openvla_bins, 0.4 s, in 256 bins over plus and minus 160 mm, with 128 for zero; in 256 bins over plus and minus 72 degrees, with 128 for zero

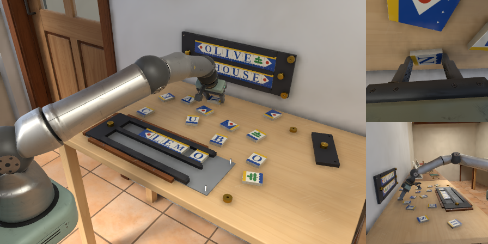R 133 -99 1350, 25 44 86, -89 -24 39, 57. Base. Camera 1512, 0 -85 -53

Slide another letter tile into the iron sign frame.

128 107 98 128 123 125 108 128 128 128
